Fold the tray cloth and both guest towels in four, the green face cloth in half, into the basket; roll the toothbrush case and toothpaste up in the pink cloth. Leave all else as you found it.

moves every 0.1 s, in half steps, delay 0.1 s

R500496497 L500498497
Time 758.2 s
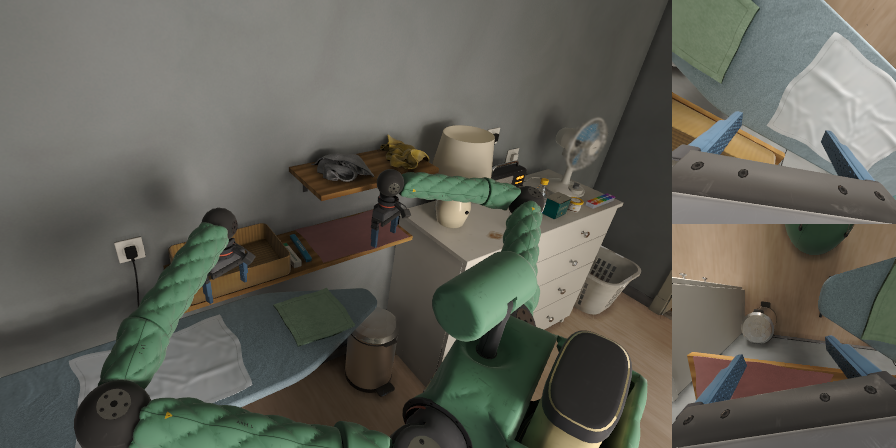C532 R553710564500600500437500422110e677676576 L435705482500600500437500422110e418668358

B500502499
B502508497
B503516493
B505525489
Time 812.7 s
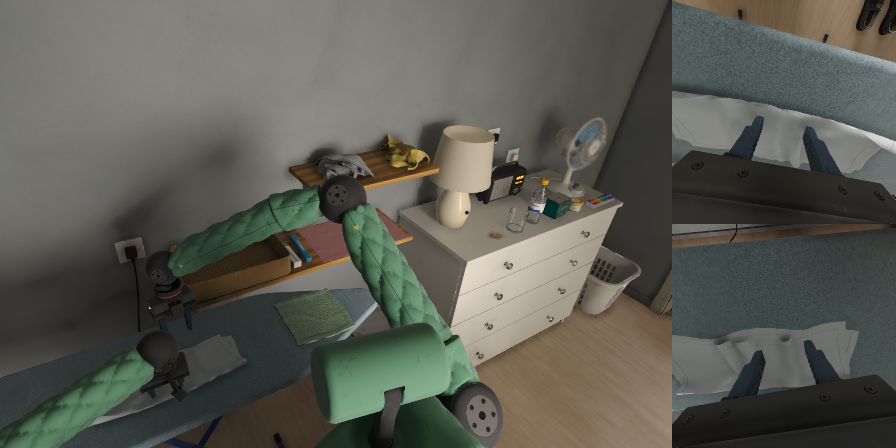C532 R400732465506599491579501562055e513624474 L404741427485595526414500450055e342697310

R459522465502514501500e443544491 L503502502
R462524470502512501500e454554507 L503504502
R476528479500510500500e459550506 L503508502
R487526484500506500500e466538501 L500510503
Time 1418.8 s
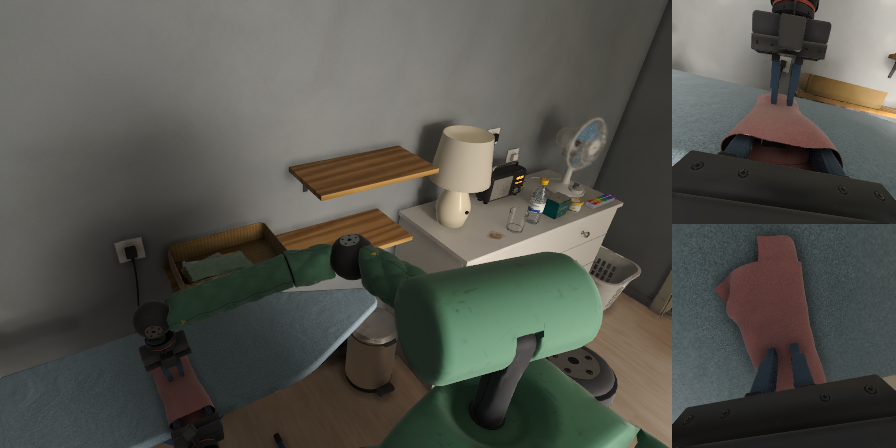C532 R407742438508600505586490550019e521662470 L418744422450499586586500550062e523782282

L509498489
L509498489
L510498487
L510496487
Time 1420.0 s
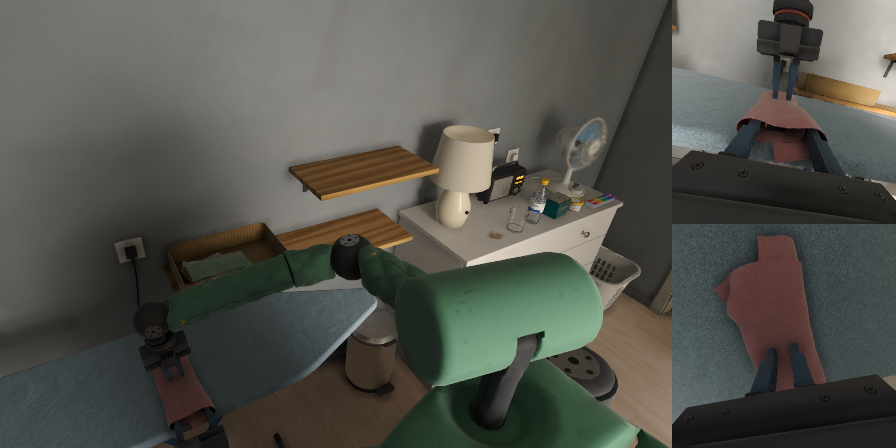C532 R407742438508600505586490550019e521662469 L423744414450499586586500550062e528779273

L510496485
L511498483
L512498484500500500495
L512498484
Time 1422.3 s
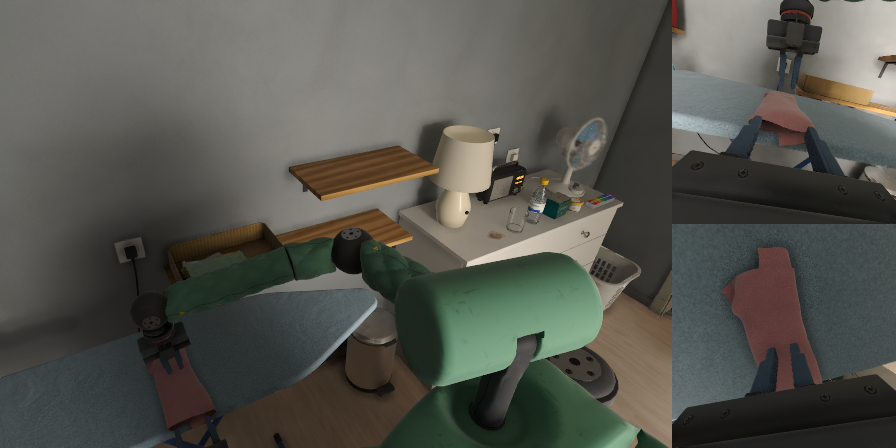C532 R408733439509599506586489550019e522658470 L427741404450500586586500550060e533775263

R551466513 L486480486e492506517
R572470519498500499520 L478478483500500500505e497508523
R588470524 L473476479e485510519
R597472526500500500509 L469476475500500500505e481510518
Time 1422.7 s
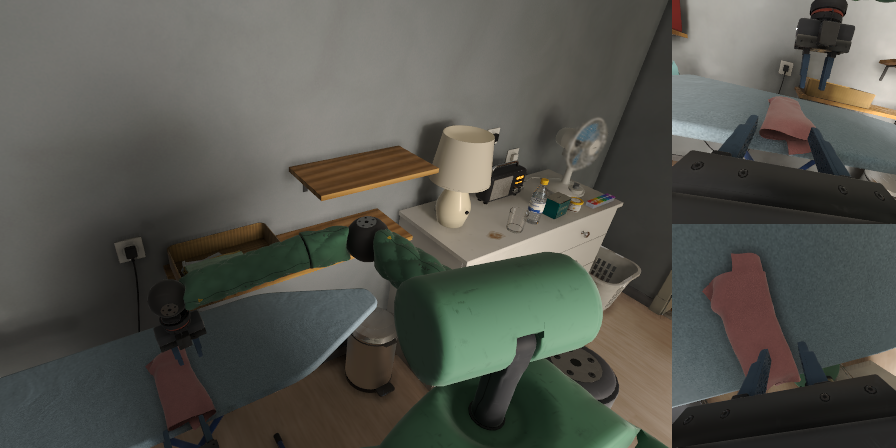C532 R420727442509599505586489550039e531653477 L422738401450500587587500550070e532776265

R600474526 L467476477e484510523
R600474526501500498509 L467476477500498500505
R604474527 L466476475
R606474528498500499509 L464474474500500500505
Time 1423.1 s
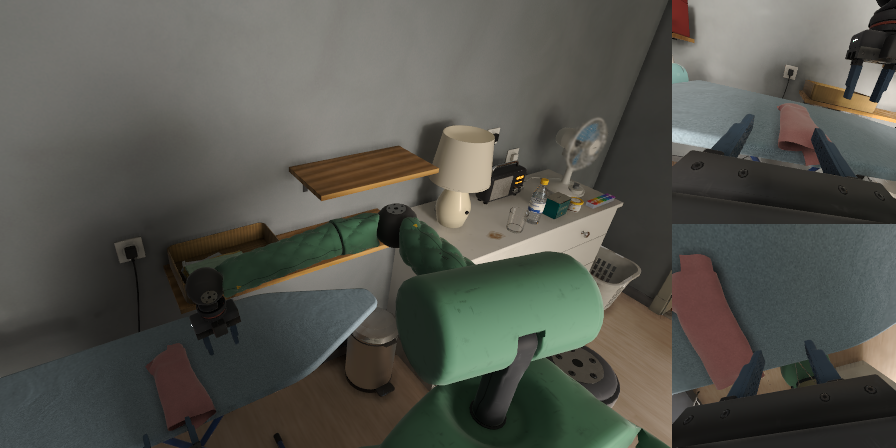C532 R441722448509599506586489550056e550649488 L415733396450500586586500550080e528777267

R604472529 L467474474
R603474528498500499509 L467474474502500501505e468508511
R604474527 L467476477e473508514
R603474528500502500509 L467476477500498500505e465508508
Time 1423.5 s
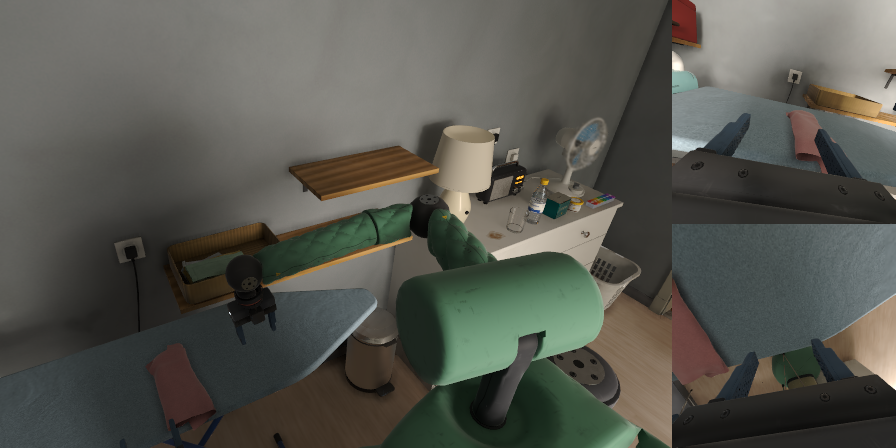C532 R463716454509599506586489551074e571645495 L407728390450500587587500550090e521778265

R603474528 L467474477e459506500
R603476525500500497509 L467476477499500502505e460506502
R604474527 L464476474e471508518
R601474527500500500509 L464476474500500500505e483512535
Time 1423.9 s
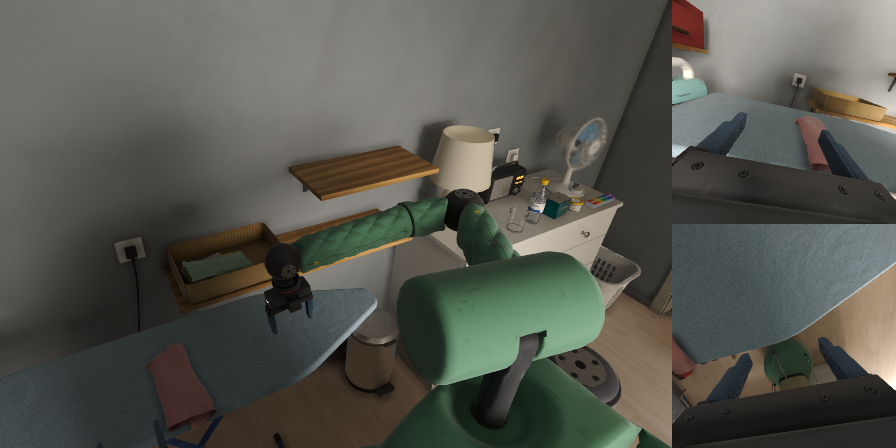C532 R487711461509599506586489550092e600641499 L398723385450500587587500550100e512779264

R603474528500500500500 L467474477e476510527
R598476527498500499509 L470476476500498500505e465506508
R591478524 L470480476e462502500
R575480519501500498500 L472482480e466502501
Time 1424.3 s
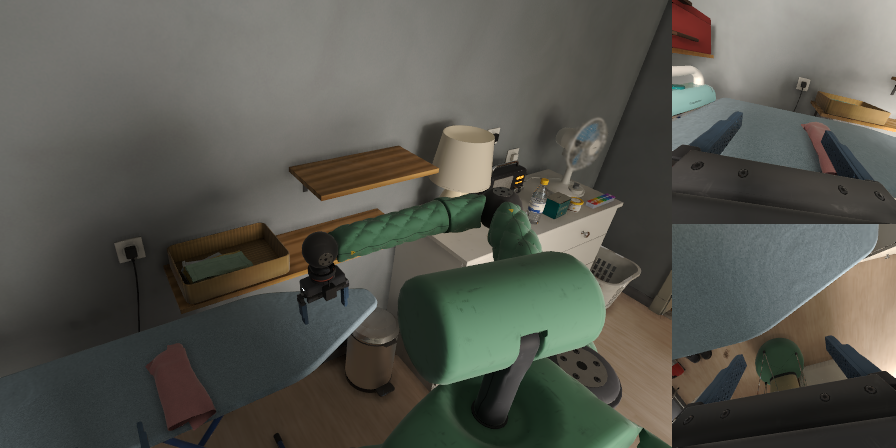C532 R509706467509599505586490550110e624639498 L391718380450500586586500550110e506780265

R554484512 L478486485e473500504
R532490508 L487492490e483502505
R516494502 L492496494e491502505
Le494502508
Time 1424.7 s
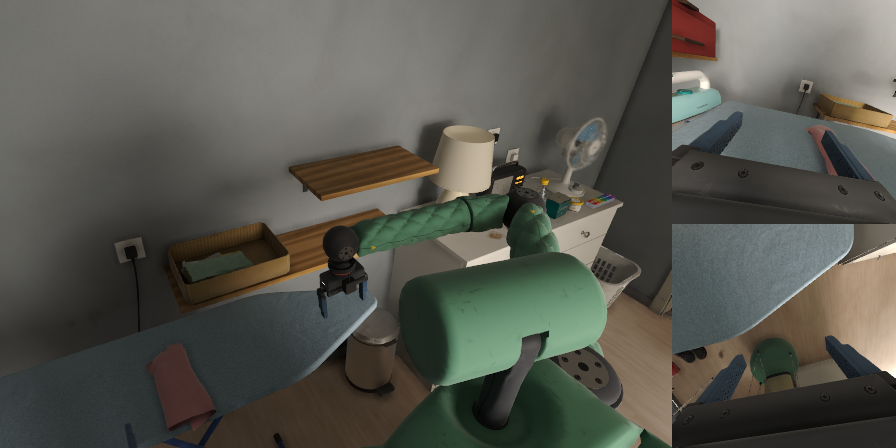C532 R517704469509599506586489550110e633638496 L388716378450500586586500550110e502780264

hold
hold
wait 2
R500498497 L501498496
L499500494
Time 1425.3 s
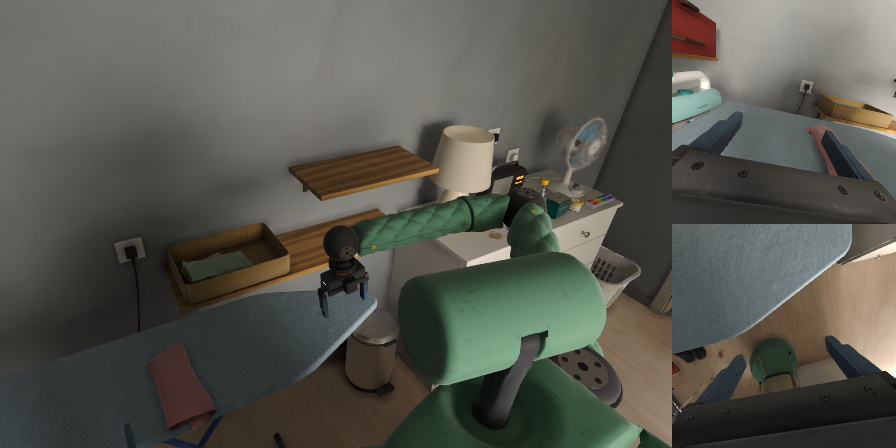C532 R517704469509599506586489550110e633638496 L388716378449500586586500551110e502780264

hold
hold
hold
hold
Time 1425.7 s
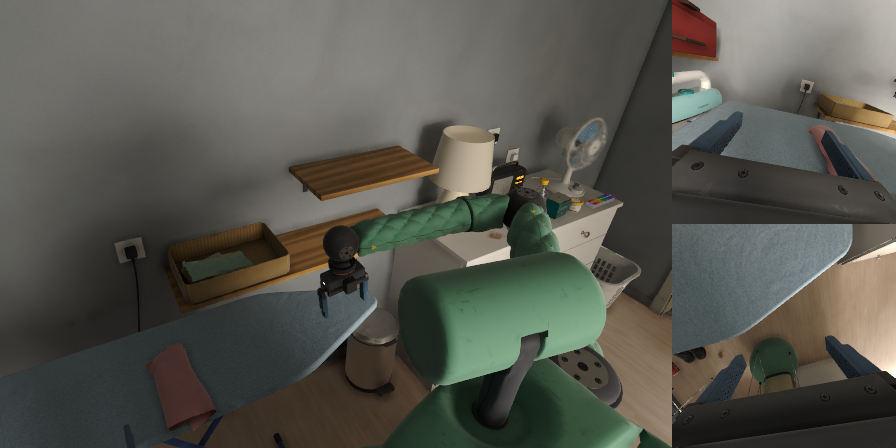C532 R517704469510599506586489550110e633638496 L388716378449500586586500551110e502780264

hold
hold
hold
hold
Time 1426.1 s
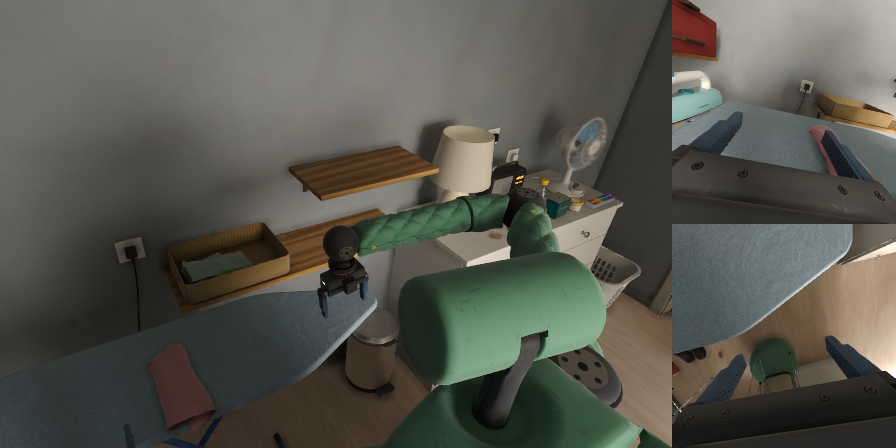C532 R517704469510599506586489550110e633638496 L388716378449500586586500551110e502780264

hold
hold
hold
hold
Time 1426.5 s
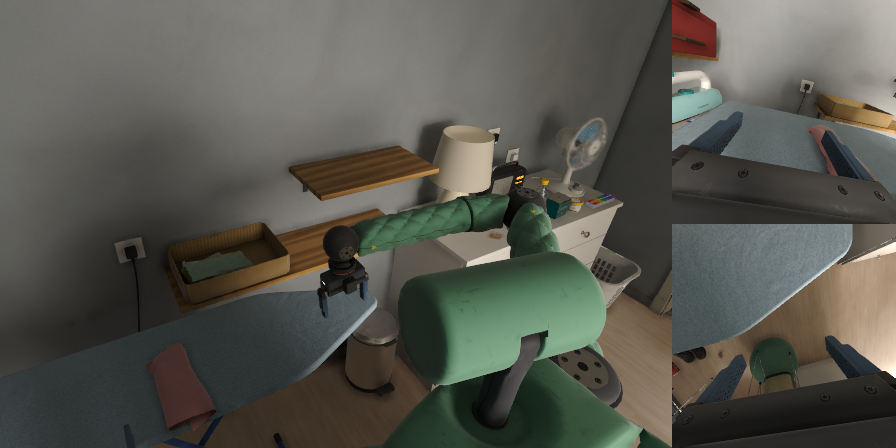C532 R517704469510599506586489550110e633638496 L388716378449500586586500551110e502780264

done
